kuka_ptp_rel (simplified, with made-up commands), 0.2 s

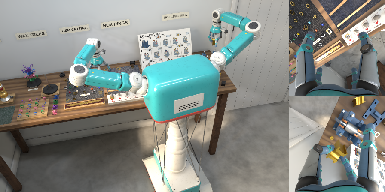R joints 114 98 -102 102 -69 91 136, 400 -467 225, 0 0 -100, 39 92 0, 21, tips 0 -17 123, 85 0 118, 0 18 123, -75 0 122. L joints 124 104 -109 117 -68 92 -57, 349 431 227, 0 0 -100, 0 -100 0, 126, tips 0 73 123, 73 0 123, 0 -73 123, -73 0 123. Torso joints 416. Base. Camera -1090 551 1252, 71 -21 -67, -32 -94 -5

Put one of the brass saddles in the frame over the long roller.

R: PTP_REL {A1 0.77, A2 6.79, A3 2.20, A4 8.68, A5 0.00, A6 2.14, A7 -6.31}
R: GRIP(6.5)
L: PTP_REL {A1 -0.02, A2 -0.04, A3 -0.02, A4 -0.05, A5 0.00, A6 -0.02, A7 -0.03}
